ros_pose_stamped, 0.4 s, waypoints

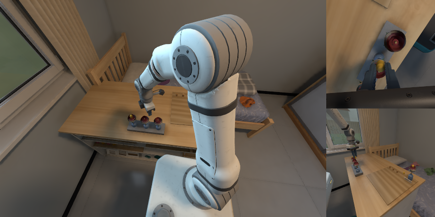R 381 319 192, 0 -1 -100, -81 -59 0, 17. Base. Camera -3 163 757, 60 11 -79, 17 -98 0
pose: {position: {x: 0.3808, y: 0.3190, z: 0.1922}, orientation: {x: 0.891, y: -0.454, z: 0.004, w: 0.003}}
gripper: {position: 0.0173}
base: {forward: 0.0000, left: 0.0000, turn_left: 0.000}

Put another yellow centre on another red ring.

pose: {position: {x: 0.3754, y: 0.3395, z: 0.1785}, orientation: {x: 0.891, y: -0.454, z: 0.002, w: 0.000}}
gripper: {position: 0.0004}
base: {forward: 0.0000, left: 0.0001, turn_left: 0.000}
